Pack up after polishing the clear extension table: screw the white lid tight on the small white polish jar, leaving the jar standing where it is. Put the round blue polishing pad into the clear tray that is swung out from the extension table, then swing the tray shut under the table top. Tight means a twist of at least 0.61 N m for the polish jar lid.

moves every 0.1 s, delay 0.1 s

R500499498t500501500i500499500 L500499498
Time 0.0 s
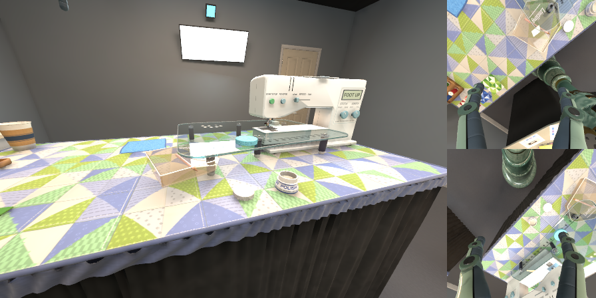C521 R538470299500600500412500548083t500451596i500549597e572439248 L447468318500600500588500452083t500550596i500451597e413437266

R501503499500502502500t500504501i500494502
R503509501501505504500t500512503i500481504
R505518504501511508500t500503501i500495501
R507527506501516513500t500514502i500479502
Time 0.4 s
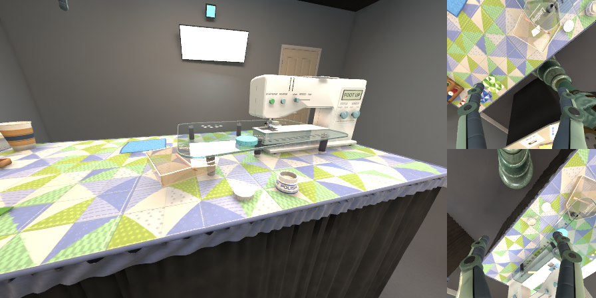C521 R538474301493600501417494556068t500458599i500537600e575442248 L447468318500600500588500452083t500550596i500451597e413437266

R509536509502521518500t500498498i500506497
R511544511502525521500t500508501i500488500e526530494 L501499498
R512547512502527522500t500518499i500474495e525532492
R511548512501528523500t500497498i500508497e523536492
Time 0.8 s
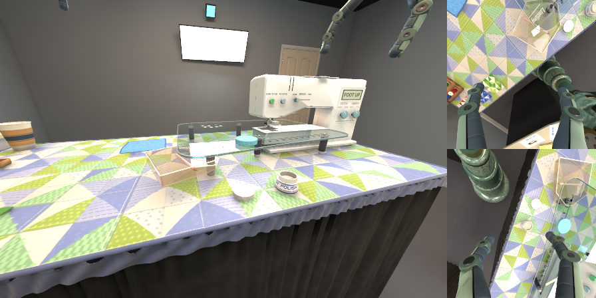C521 R542492306466593511448471580047t500468599i500526600e586454245 L447468318500600500588500452083t500550596i500451597e413437265

R510548512499526524500i500516497e519539494
R510548512497524524500t500488498i500518499
R511548513495523525500t500497499i500507498
R511548513492521527500t500498499i500504499
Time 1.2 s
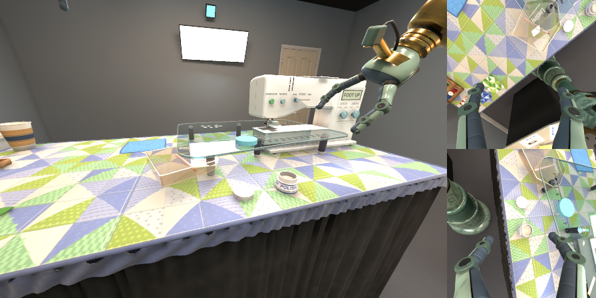C521 R546514313440576525495466594067t500460597i500538597e593473243 L447468318500600500588500452083t500550596i500451597e413437266

R511548513491519528500
R510548513491518529500t500498500
R507546512491517527500
R504542511492514523500e479549505
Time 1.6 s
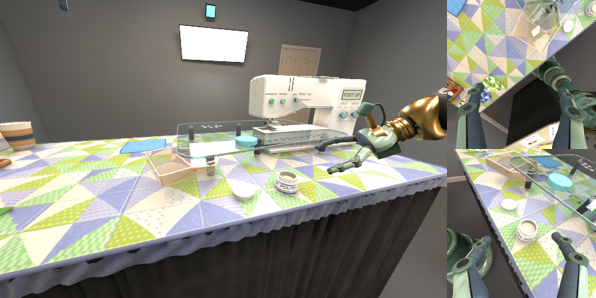C521 R550535319421550535533486594072t500458596i500541597e590496243 L447468318500600500588500452083t500550596i500451597e413437265

R500535509494511517500e477542506
R496527507496507511500e478530507
R495518504498504506500e483518507
R495509502e489510505
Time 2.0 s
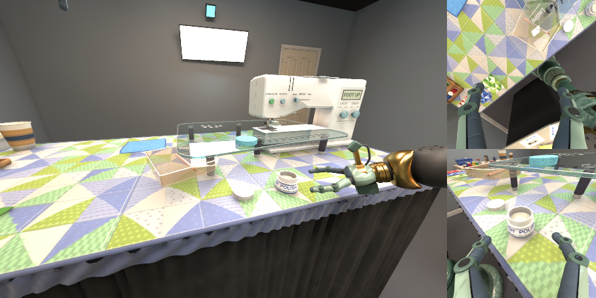C521 R549547323417537542545500589072t500458597i500541597e582510245 L447468318500600500588500452083t500550596i500451597e413437265

R496503501
hold
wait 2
R500499498
hold
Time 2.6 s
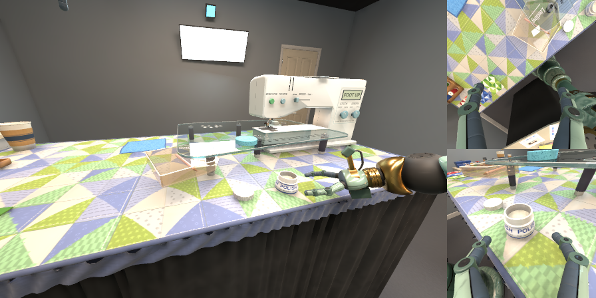C521 R548549324417537542545500589072t500458597i500541597e580511246 L447468318500600500588500452083t500550596i500451597e413437265

R500498497
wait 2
R501499498
hold
R500499498
L500500498500499499500
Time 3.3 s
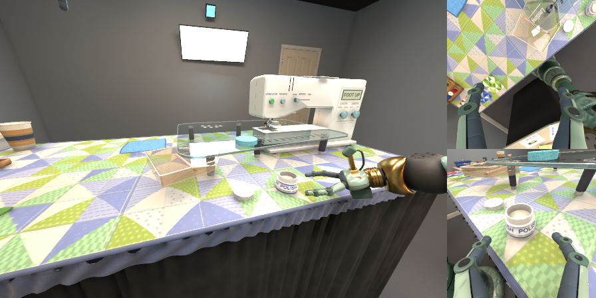C521 R548548323417537542545500589072t500458597i500541597e581511245 L447468318500600500588500452083t500550596i500451597e413437265

L498503499500495498500
L495506499500490496500e493510502
L493510500499485493500e488518503
L493514501498481490500e486523504
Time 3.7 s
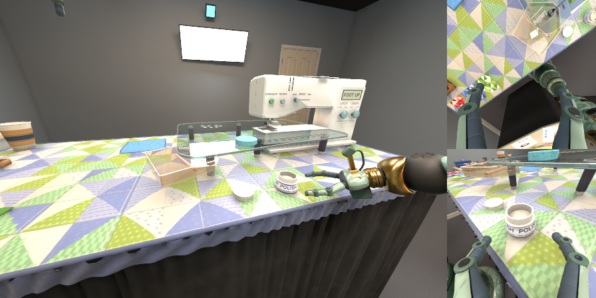C521 R548548323417537542545500589072t500458597i500541597e581511245 L445470318505600500592495462083t500550596i500451597e411440265

L496518502497478489500e485528505
L501522503495475488500e486533509
L507525504492474486500e489536513
L516526506489473486500e492541517
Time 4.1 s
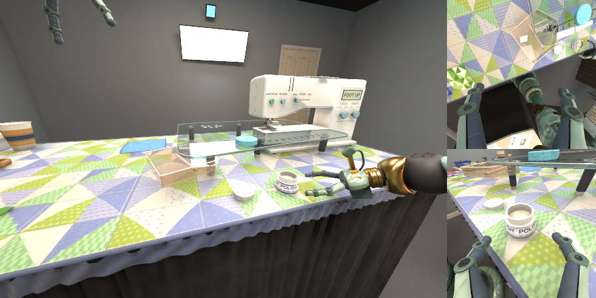C521 R548548323417537542545500589072t500458597i500541597e581511246 L446480320527596498596474502083t500550596i500451597e403456269

L526526507487474487500e498543524
L536526507484475489500e505542530
L544526506481477492500e513538534
L549526505480479496500e520533536
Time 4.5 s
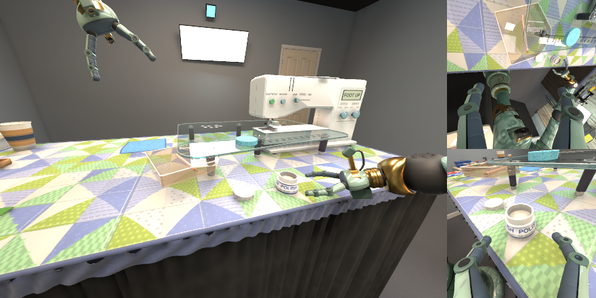C521 R548549323417537542545500589072t500458597i500541597e581511245 L458491324543590491584464540083t500550596i500451597e403470277

Re499499502 L553525503480482500500e526524537
L555522499482484505500e530513537
L558518495484485510500e535504537
L554514492488486513500e537497533
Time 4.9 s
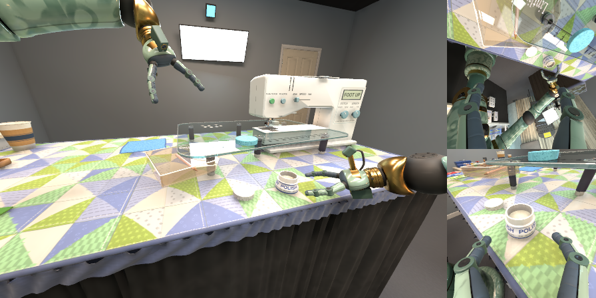C521 R548548323417537542545500589072t500458597i500541597e581511245 L485502324544587476569485571083t500550596i500451597e418480296

L547511491492486515500e537490528
Re497498503 L541508490496485517500e538483523
L534507491500485517500e536479518
L528506493503485517500e535476514
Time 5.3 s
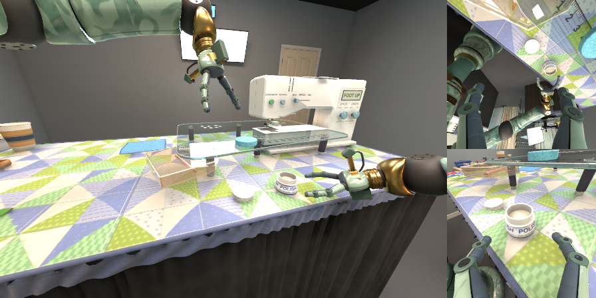C519 R547543326418537542546500589072t500458597i500541597e580506248 L502502325527594477553505585083t500550596i500451597e433468310

L521504496505485516500e531473509
L514502499507485514500e527474505
L508501500508486513500e523477502
L505500501508488510500e520480500
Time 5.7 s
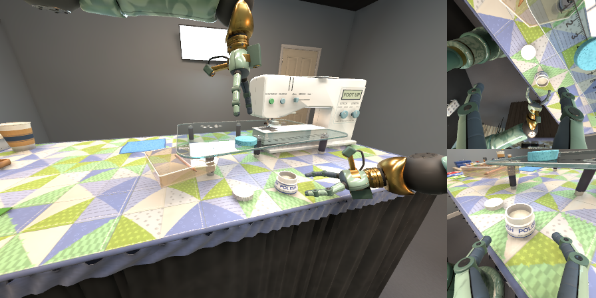C521 R548549323417537542545500589072t500458597i500541597e581511245 L509509321509599491531506595083t500550596i500451597e444462309

L503499502507490507500e516484499
L501498502505493505500
L500498501503496503500
L500499500502498502500
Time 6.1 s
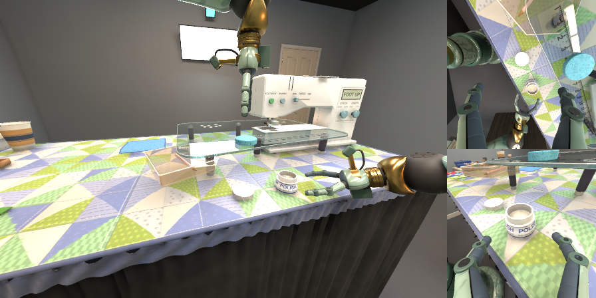C521 R548548323417537542545500589072t500458597i500541597e581511245 L510508323501600499519500598083t500550596i500451597e449457309

hold
L500500498500500500500
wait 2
L499499499
L499501499t500495500i500505500
L500506498
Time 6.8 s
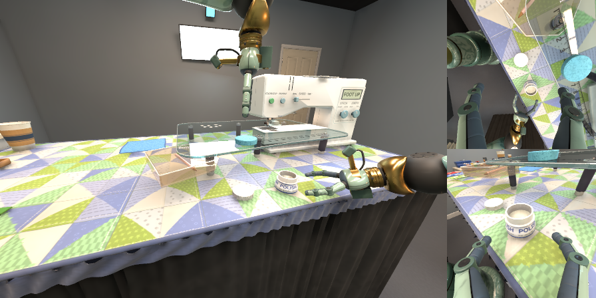C521 R548548323417537542545500589072t500458597i500541597e581511245 L510508323500600500519500598083t500550596i500451597e449457309

L500514498t500495500i500505500e504503502
L500524499t500496500i500504500
L500534499t500496500i500504500
L499542499i500504500
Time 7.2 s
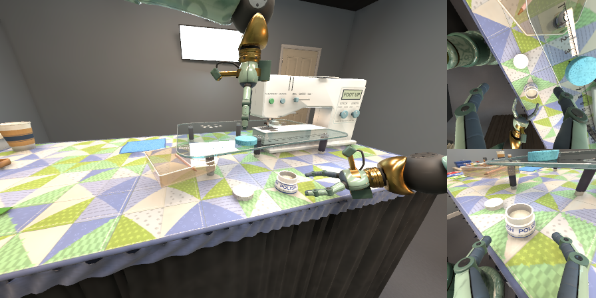C521 R548548323417537542545500589072t500458597i500541597e581511245 L510517323500600500519500598074t500543597i500458597e450461310

L499546499
L500545498t500488501i500520500
L500539498t500498500i500503500
L500531499t500502499i500497499
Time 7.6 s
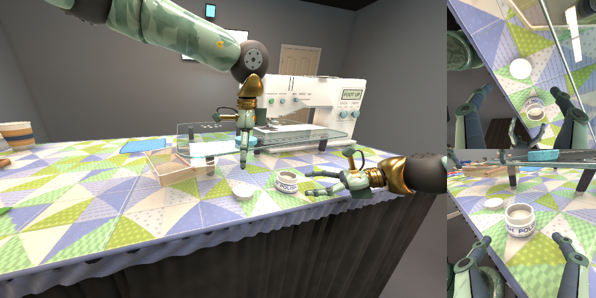C521 R548548323417537542545500589072t500458597i500541597e581511245 L510535323500600500519500598064t500538597i500464597e453468312

L500523499t500505499
L499514498e506504501
L499506499e506502501
L500501499
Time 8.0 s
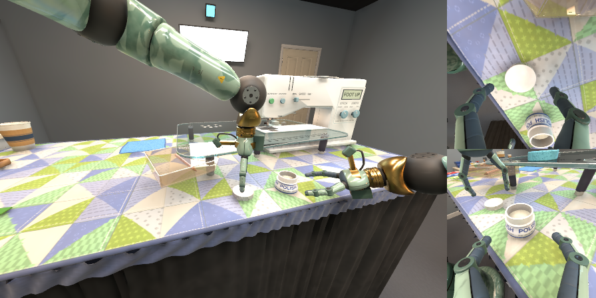C521 R548548323417537542545500589072t500458597i500541597e581511245 L510546323500600500519500598067t500539596i500462597e455473313

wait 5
L500499498
hold
hold
R496500500t500501500i500499500 L499500498t500499500i500501500
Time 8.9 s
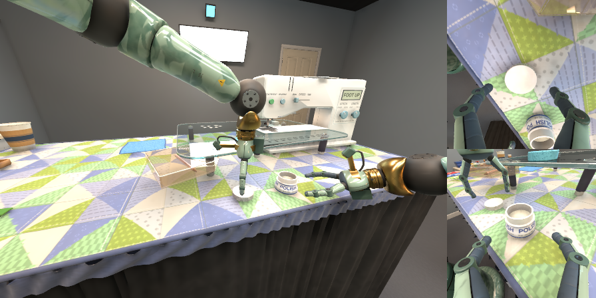C521 R548549323417537542545500589072t500458597i500541597e581511245 L510547322500600500519500598067t500539596i500461596e455473313

R492501502t500503500 L499503498t500498500i500503500
R487503505t500510501i500486501 L499507498t500493501i500511501
R483505507t500504500i500496500 L499509498t500499500i500502500
R483506507t500512501i500480500 L499510498
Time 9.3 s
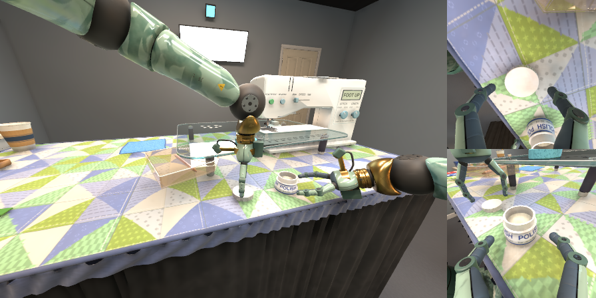C521 R543551326417537542545500589058t500465597i500533597e577512248 L510549322500600500519500598057t500535597i500467597e456475313

R486505506t500498499i500503499 L499510497t500502500
R490503503 L499507497
R494501500 L500504498i500499500
R498500499
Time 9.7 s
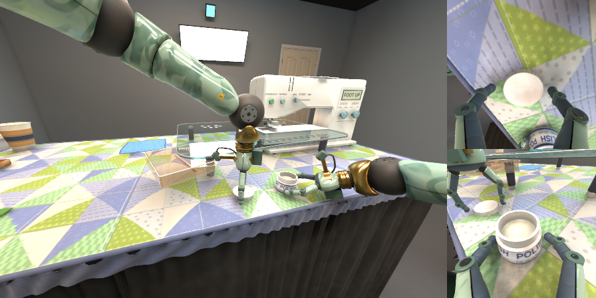C521 R538553328417537542545500589060t500464596i500535597e573513251 L510553322500600500519500598062t500537597i500464596e457477313

hold
R499499498
Rt500508500i500493500 Lt500494499i500507500
Rt500514500i500487500 Lt500488499i500513500
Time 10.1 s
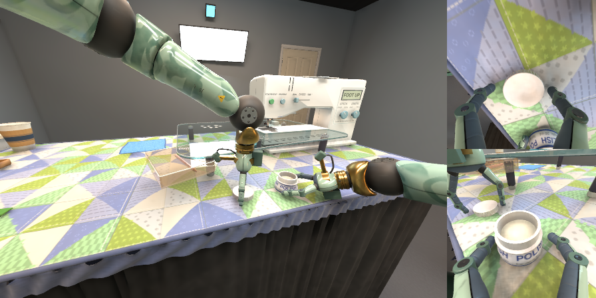C521 R538553328417537542545500589062t500463596i500536597e573514251 L510553322500600500519500598062t500537597i500464597e457477313

Rt500512500i500487500
Ri500490500 Lt500493500i500510500
Rt500501500i500487498 Lt500499500i500512498
Rt500520495i500464486 Lt500480495i500535485
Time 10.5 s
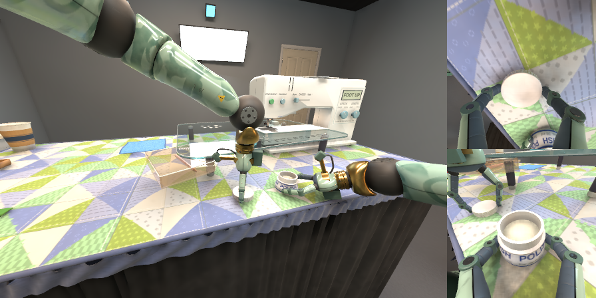C521 R538553328417537542545500589044t500472597i500527597e573514251 L510553322500600500519500598044t500529596i500474597e457477313

Rt500536483i500452465 Lt500464484i500547466
Rt500541477i500453460 Lt500459478i500546461
R500499498t500542474i500453456 Lt500457475i500546457
Rt500542473 Lt500458474
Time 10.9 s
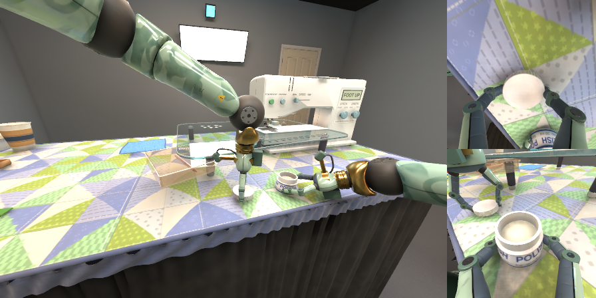C521 R538553328417537542545500589040t500472596i500523596e573514251 L510553322500600500519500598040t500528596i500477596e457477313

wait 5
L500494499
R500499498 L500488499
L500485498
L500486498
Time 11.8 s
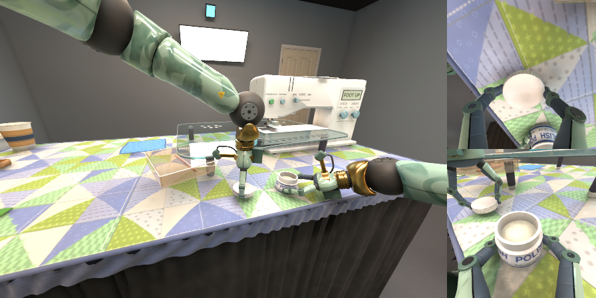C521 R538553328417537542545500589040t500472596i500523596e573513251 L510550322500600500519500598040t500528596i500477596e456475313

L500491498
hold
L500499499
hold
